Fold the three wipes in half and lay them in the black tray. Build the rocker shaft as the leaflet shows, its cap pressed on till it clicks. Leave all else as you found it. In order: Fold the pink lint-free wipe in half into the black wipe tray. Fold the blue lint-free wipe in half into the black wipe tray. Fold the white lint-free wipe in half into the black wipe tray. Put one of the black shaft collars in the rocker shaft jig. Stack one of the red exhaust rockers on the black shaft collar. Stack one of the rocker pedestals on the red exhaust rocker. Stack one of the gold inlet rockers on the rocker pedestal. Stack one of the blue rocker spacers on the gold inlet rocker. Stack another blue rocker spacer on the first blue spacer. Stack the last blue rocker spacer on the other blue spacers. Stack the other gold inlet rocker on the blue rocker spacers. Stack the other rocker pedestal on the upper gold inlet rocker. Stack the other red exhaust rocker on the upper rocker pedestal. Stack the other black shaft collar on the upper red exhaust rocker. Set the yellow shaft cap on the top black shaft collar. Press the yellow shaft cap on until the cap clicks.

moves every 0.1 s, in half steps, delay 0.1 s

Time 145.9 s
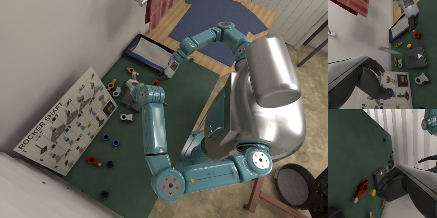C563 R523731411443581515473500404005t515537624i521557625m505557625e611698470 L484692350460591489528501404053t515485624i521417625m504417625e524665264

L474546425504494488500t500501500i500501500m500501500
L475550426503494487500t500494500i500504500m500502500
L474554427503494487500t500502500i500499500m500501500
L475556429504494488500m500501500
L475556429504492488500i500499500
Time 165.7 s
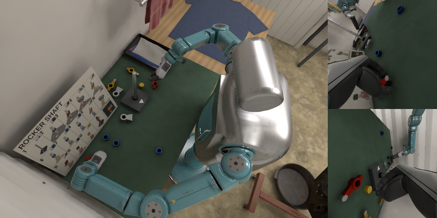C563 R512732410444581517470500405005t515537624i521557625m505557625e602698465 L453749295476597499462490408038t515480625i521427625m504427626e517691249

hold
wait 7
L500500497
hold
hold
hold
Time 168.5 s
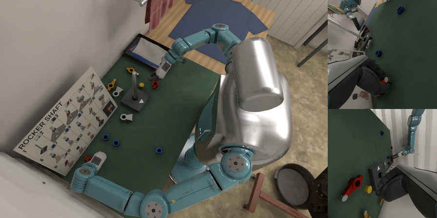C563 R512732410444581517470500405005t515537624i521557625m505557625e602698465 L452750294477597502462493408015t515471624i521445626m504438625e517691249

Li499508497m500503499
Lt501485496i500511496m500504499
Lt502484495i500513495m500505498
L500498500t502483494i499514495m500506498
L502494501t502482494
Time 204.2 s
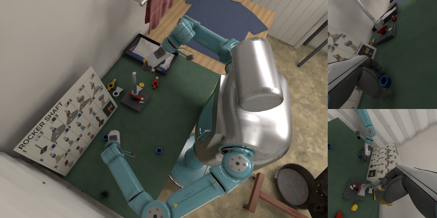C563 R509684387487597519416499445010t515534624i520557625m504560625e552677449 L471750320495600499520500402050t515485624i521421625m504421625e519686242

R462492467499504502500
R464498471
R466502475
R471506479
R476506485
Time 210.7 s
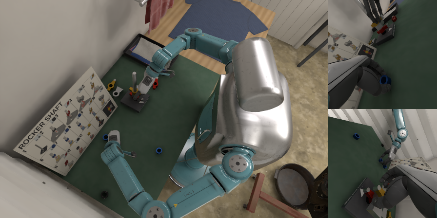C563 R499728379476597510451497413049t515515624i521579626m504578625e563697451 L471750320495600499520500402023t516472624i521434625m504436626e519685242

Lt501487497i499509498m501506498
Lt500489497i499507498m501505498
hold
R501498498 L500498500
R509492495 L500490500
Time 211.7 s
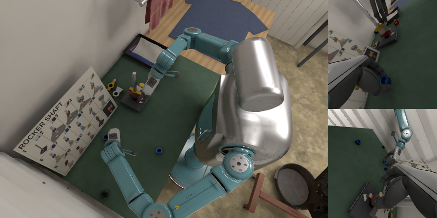C563 R505724375480597511450500414049t515515624i521579626m504578625e562696451 L472742320494600500520501402023t515473624i521435625m504436626e519682240

R518506430496502492500 L510420519500506500500
R511510414496500492500 L514414530501506498500
R507512403493500492500 L518410538500506500500
R507514400493502492500 L520410542500506500500
R513514405495502493500 L519412546500508500500
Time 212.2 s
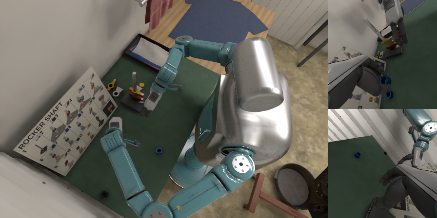C563 R510726354488599507448500414049t515515624i521579626m504578625e552700438 L475720327494600501515501401023t515473624i521435625m504436626e517674241

R517514413497502495500 L518420548501506498500e482460532
R522516415 L517428549500506500500
R530518416497502497500 L518434554500508500500
R534520417497502497500 L519434559500508500500
R536522421 L520436565500508500500
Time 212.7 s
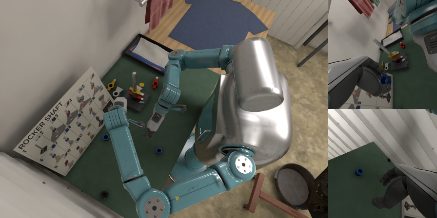C563 R516730330492600505447500415049t515515624i521579626m504578625e544705418 L480701340494600501508502400023t515473624i521435625m504436626e512664250

R535524428498502499500 L520438568500508500500
R530526437 L520442570500508500500e488464562
R523528452498502499500 L522448572502506501500e490466566
R515526469498502499500 L520458570500506500500e495468563
R509528482 L518470566501508498500
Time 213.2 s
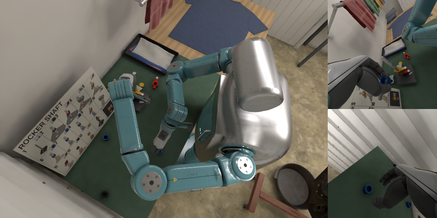C563 R523737314494600504445500416049t515515624i521579626m504578625e544710403 L486685358494600501502501400023t515473624i522435625m504436626e508655266

R505530491 L516480562502508501500
R504534495 L516490557502506501500
R504534495 L512496551500504500500
R503532497 L509500549
R501530498 L508504545502502501500
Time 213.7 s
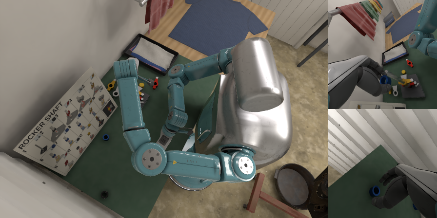C563 R525746312494600504445500417049t515515624i521579626m504578625e547714401 L490682374495600502496501400023t515473624i521435625m504436626e508652281

R501524498 L506506541502504501500
R500518500e502502504 L504506534
R500510500 L501506527
L501506518
L501504508
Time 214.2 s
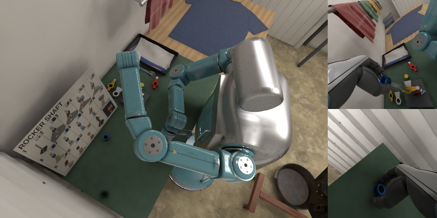C563 R525750312494600504445500417049t515515624i521579626m504578625e548715402 L491683383494600502495502400023t515473624i521435625m504436626e509652291

hold
hold
Lt501488497
hold
hold
hold
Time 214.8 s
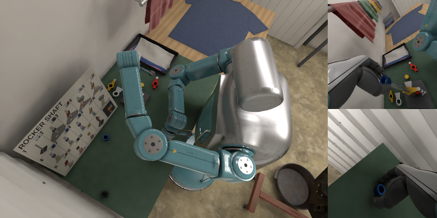C563 R525750312494600504445500417049t515515624i521579626m504578625e548715402 L491683383494600502495502400023t516473624i522435625m504436626e509652292

Rt501506500i500494500m500495500 L499504502498502499500
L499508504
Rt500506500i500494500m500495500 L499512504498500499500
Rt500504500i500494500m500495500 L502514501
Rt500503500i500494500m500495500 L500516500
Rt500503500i500494500m500495500 L500516500
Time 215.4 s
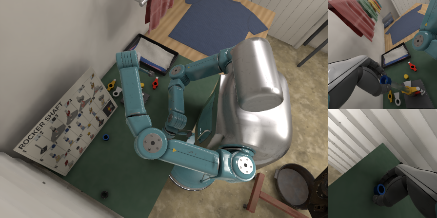C563 R525750312494600504445500417035t515521624i521571626m504572625e548715402 L491686384495600501494501400023t516473624i522435625m504436626e509654293

Rt500504500i500494500m500495500 L500510500
Rt500504500i500494500m500495500
Rt500499500i500499500m500495500
Rm500495500
Rt500502500i500496499m500499500
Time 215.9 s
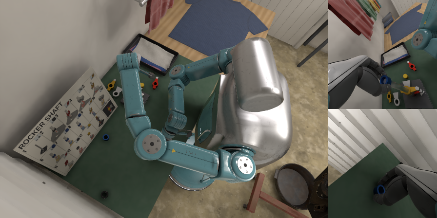C563 R525750312494600504445500417026t515524625i521564626m504564626e548715402 L491688384495600501494501400023t516473624i522435625m504436626e508655292

Rt501510498i500492498m500499499 L500506500
Rt501515497i499491497m500498498 L500516500e498504499
Ri499492498 L498530499e497510497
Rm500496499 L498540499e497516495
Ri500492498 L500544500e497520495
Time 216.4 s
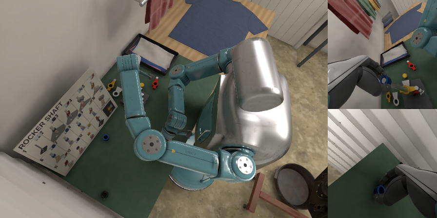C563 R525750312494600504445500417023t515525624i521562625m504564625e548715402 L491691384495600501494501400023t516473624i522435625m504436626e508656292

Rt501511498 L500542500
L500540500
L500534500
L500522500
L500510500
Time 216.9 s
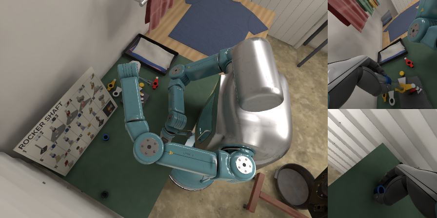C563 R525750312494600504445500417023t515525624i522562626m504563626e548715402 L491702384495600501494501400023t516473624i522435625m504436626e507661291

hold
hold
Lt500491498i499505499m500504498
Lt500497500i500502500m500501500
Lt500501500i500499500m500499500
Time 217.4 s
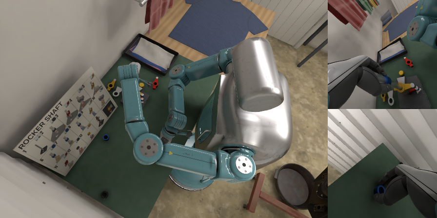C563 R525750312494600504445500417023t515525625i522562626m504563626e548715402 L491703384495600501494501400023t516473624i521435625m504436625e507662291

Lt500501500i500499500m500499500
Lt500501500i500498500m500498500
Lt500502500i500498500m500497500
Lt500505500i500495500m500493500
Lt500510500i500489500m500488500
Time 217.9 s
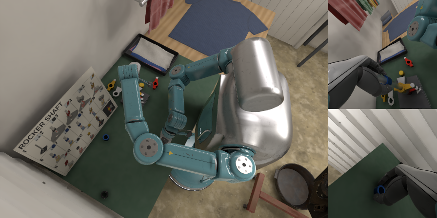C563 R525750312494600504445500417023t515525625i522562626m504563626e548715402 L491703384495600501494501400028t516476625i522432626m504434626e507662291

hold
hold
hold
hold
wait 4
L502478501
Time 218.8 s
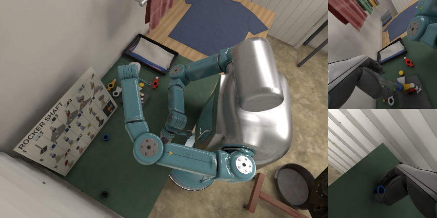C563 R525750312494600504445500417023t515525625i522562626m504563626e548715402 L491703384495600501494501400049t516485625i522421626m504422626e507662291

L502452501
L503430500
L501424498
R499490502 L501432498497500500500e509456508
R499478502 L500450497
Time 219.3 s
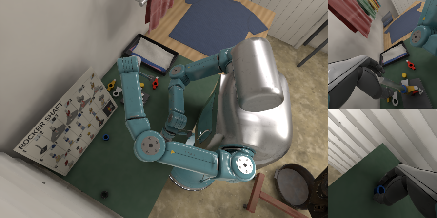C563 R525750312494600504445500417023t515525625i522562626m504563626e548715402 L491690384495600501494501400049t516485625i522421626m504422626e508656292

R496466505 L493472487
R497458507 L484490472
R494452513500502500500 L471502443
R491448521500504500500 L460506419
R486446533500506500500 L453508405
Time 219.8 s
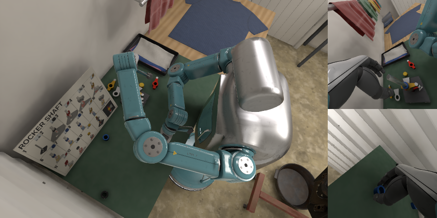C563 R524741313494600504445500417023t515525625i522562626m504563626e545712402 L488683378495600500494500400049t516485625i522421626m504422626e508652288

R483444546500506500500 L453512405e497512428
R478444559500506500500 L457518416
R475442569501506498500 L461526427
R472442575501506498500t501512497 L462542433
R471442577500506500500t502514497i499491497m500496498 L463556434500502500500
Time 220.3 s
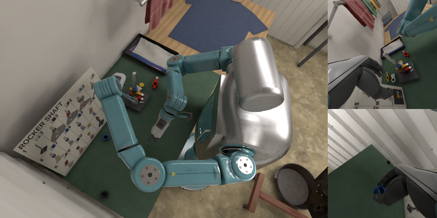C563 R519726326494600504440499420023t515525625i522562626m504563626e543705412 L477688355495600500494500400049t516485625i522421626m504422626e507657270

R472442575500506500500t502515496i499490497m500495498 L465570435
R472442573502508501500t502513497i499491497m500496498 L465578438
R474442567503508500500t501512497i499492497 L465586441e508540465
R475440562501510498500 L467590445e507538472
R476436558500512500500i499492498m500497499 L471590453e507540482
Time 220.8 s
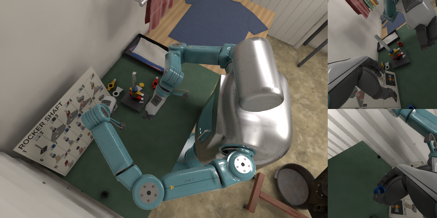C563 R512711346494600505435500424023t515525624i521562626m504563625e543697425 L467706338495600501493500400049t516485625i522421626m504422626e509668259

R476432558500514500500 L475588461e505540491
R477430556500514500500 L477582471499502502500
R477430554500514500500 L479576478
R477434554500514500500 L481568485
R478440552501514498500 L485564490500500500500
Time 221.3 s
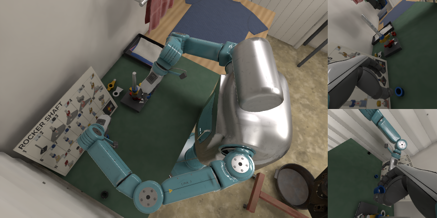C563 R506693361495600505427499432023t515525624i521562626m504563625e542686433 L460728329495600500492500400049t516485625i522421626m504422626e510678257

R477452548503514500500 L488560496
R475464544502514501500 L493556497
R474480541500512500500 L494548498
R473492540500510500500 L498542499
R471500536500508500500 L500534500
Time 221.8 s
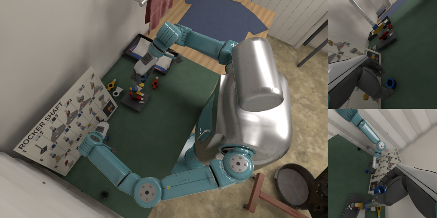C563 R500682373496600506419500441023t515525624i521562626m504563625e543679437 L458744327495600500492500400049t516485625i522421626m504422626e511686261

R471504533500508500500 L500528500
R473506530502506501500 L499520502
R475506524502504501500 L502512501
R479506516500504500500 L500504500
R486506511500504500500t500511497
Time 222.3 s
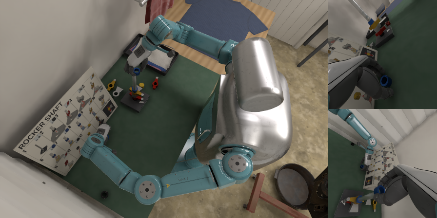C563 R492683382496600506416500446023t515525624i521562626m504563625e545679440 L458750327495600500492500400049t516485625i522421626m504422626e512689263

R492504507
hold
hold
L500500500
hold
hold
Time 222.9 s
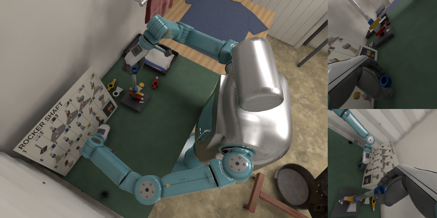C563 R490683383496600506415500448023t514525624i521562626m504563625e545679440 L458750327495600500492500400049t516485625i522421626m504422626e512690263

hold
R501500498494500501500 Lt499493500i500505500m500506500
R500504497492500501500
R501510498493500502500 Lt500493500i500505500m500506500
R501514498497500500500 Lt500495500i500506500m500506500
R500518500 Lt500495500i500506500m500506500
R498518499 Lt500495500i500506500m500506500
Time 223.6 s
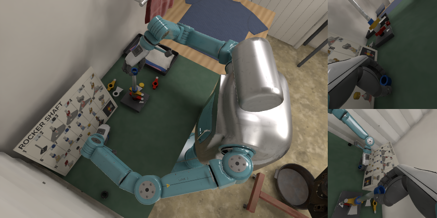C563 R491685383495600502415497448023t514525624i521562626m504563625e546682441 L458750327495600500492500400034t515478625i522428626m504429626e512690263

R500514500 Lt500495500i500506500m500506500
Lt500495500i500506500m500506500
Lt500496499i499502499m500502499
Lt501490497i499505498m500502498
Lt501483495i499508497m501504497
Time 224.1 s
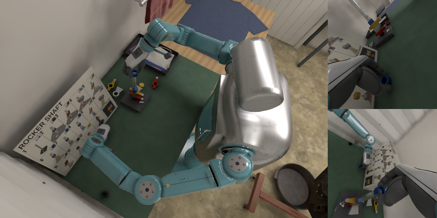C563 R491688383495600502415497448023t514525624i521562626m504563625e547683441 L458750327495600500492500400025t515474625i521434626m504436626e512690263

R500506500 Lt501483495i500510497m501505498
R500516500 Li500511497m500506498
R500530500 Lm500506498
R500538500
R500544500
